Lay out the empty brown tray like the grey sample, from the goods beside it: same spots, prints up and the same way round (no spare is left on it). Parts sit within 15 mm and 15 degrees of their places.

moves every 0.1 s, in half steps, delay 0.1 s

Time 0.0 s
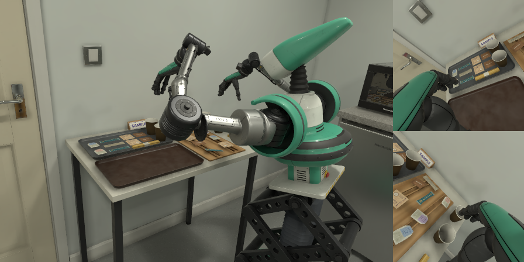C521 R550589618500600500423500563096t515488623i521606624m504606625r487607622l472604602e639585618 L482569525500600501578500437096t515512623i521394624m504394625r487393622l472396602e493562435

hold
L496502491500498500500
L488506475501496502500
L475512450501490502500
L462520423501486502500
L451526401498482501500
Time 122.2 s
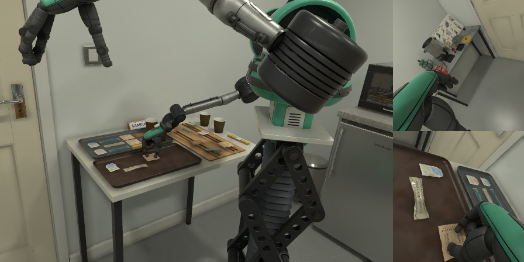C521 R460641541499600500401499512011t516529624i515564626m507543574r491540566l479539560e562568565 L446520382499600500599501513096t515512623i521394624m504394625r487393622l472396602e533511342

R491502504501490502500
hold
hold
hold
Rt499502499
R500498500t499496499i500505500
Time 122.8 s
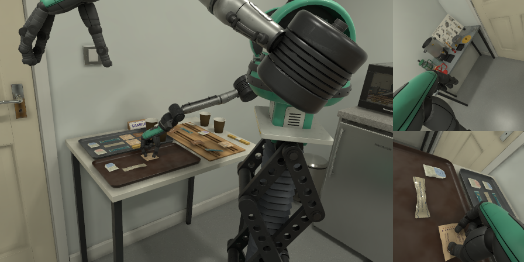C521 R459641541499600500400499507010t515529625i515565626m507543574r491540566l479539560e560567566 L446520382499600500599501513096t515512623i521394624m504394625r487393622l472396602e533511342

R500492500t499489499i500511500
R498474501t500482500i500517500
R500454500t501484501i500514500e500480522
R503422507500502500500
R508400520500506500500
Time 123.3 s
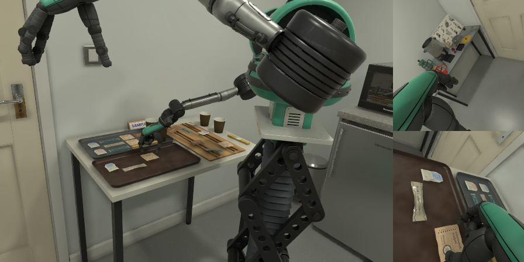C521 R459634541499600500400499507035t515513624i515582626m507543574r491540566l479539560e561565568 L446520383499600500599501513096t515512623i521394624m504394625r487393622l472396602e533511342

R521412563499516498500t500499500
R537442606499528498500
R546470635499538498500
R547484638500544500500
R547494638500548500500
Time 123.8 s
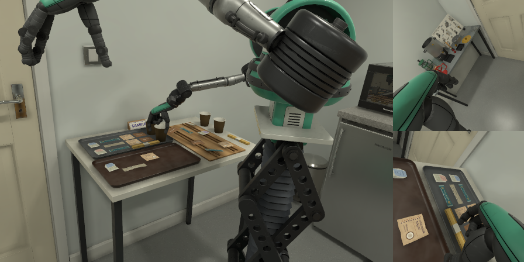C521 R466618563499600500404499528038t515510625i515583626m507543574r491540566l479539560e569553580 L446520383499600500599501513096t515512623i521394624m504394625r487393622l472396602e533511342

R547498638499548498500
R547500638501548497500e528452525
R547502638502548499500
R547504638502546499500
R549510636500542500500
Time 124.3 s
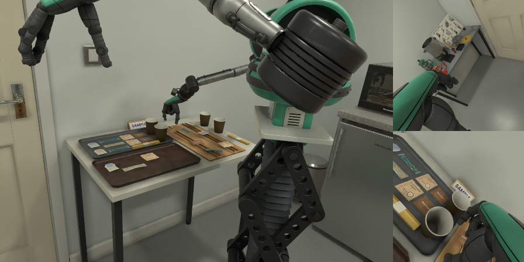C521 R478617598499600501424499564038t515510625i515583626m507543574r491540566l479539560e578542587 L446520382499600500599501513096t515512623i521394624m504394625r487393622l472396602e533511342

R542524619502532499500
R534542594502524499500
R517552553
R506548519
R499532498
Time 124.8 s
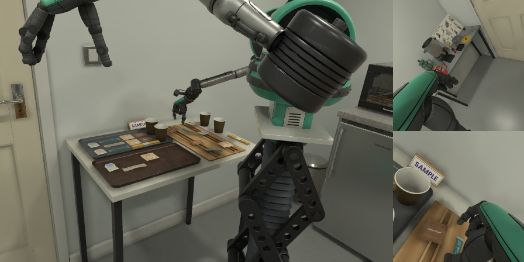C521 R486626621499600501439499579038t515510625i515583626m507543574r491540566l479539560e579542587 L446520383499600500599501513096t515512623i521394624m504394625r487393622l472396602e533511342

hold
R499500498500500500500
hold
R500500500
R494500491497500497500
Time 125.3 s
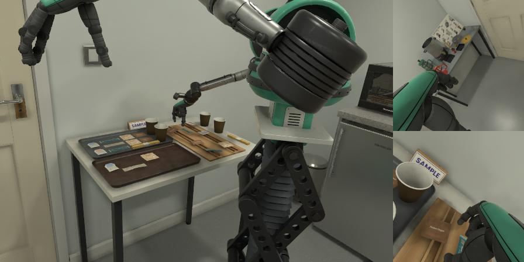C521 R486628621499600501439499579038t515510625i515583626m507543574r491540566l479539560e578545585 L446520382499600500599501513096t515512623i521394624m504394625r487393622l472396602e533511342

R483500479493500492500
R465502456487500490500
R449510432487500490500
R448522430487500490500
R459538447487500490500
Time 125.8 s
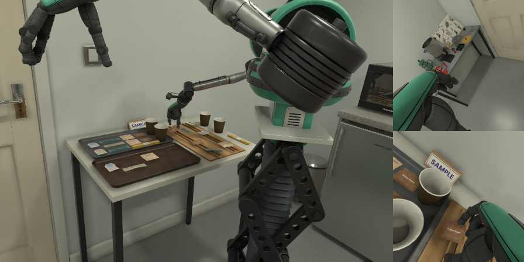C521 R480630613505600494440508579038t515510625i515583626m507543574r491540566l479539560e572550583 L446520383499600500599501513096t515512623i521394624m504394625r487393622l472396602e533511342

R478544472488500492500
R491540489
R499526498
hold
hold
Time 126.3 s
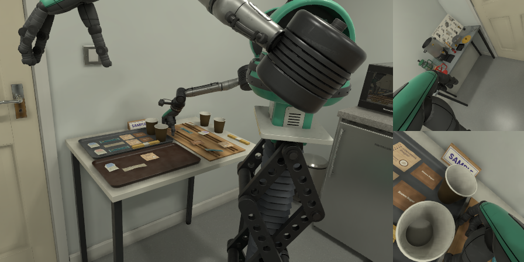C521 R475638605510599487440517578038t515510625i515582626m507543574r491540566l479539560e564557577 L446520383499600500599501513096t515512623i521394624m504394625r487393622l472396602e533511342

R503506501
hold
Ri499501500
hold
R502502499
R503498501
R506498509
